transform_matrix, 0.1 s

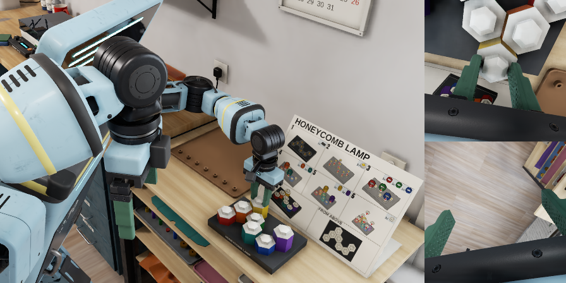R 350 -254 499, 0 0 -100, 0 100 0, 110. L 541 261 92, 1 -1 -100, -79 61 -1, 35. Base. Camera 509 -712 927, -10 83 -55, 99 15 4
right matrix: -1.000 0.000 0.001 0.350 0.000 1.000 0.002 -0.254 -0.001 0.002 -1.000 0.499; gripper: 0.110
left matrix: -0.608 -0.794 0.005 0.541 -0.794 0.608 -0.008 0.261 0.003 -0.009 -1.000 0.092; gripper: 0.035
base: 0.000 0.000 0.000

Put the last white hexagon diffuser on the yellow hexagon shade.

right matrix: -1.000 0.000 0.001 0.350 0.000 1.000 0.002 -0.254 -0.001 0.002 -1.000 0.500
left matrix: -0.608 -0.794 0.005 0.541 -0.794 0.608 -0.008 0.261 0.003 -0.009 -1.000 0.102; gripper: 0.075
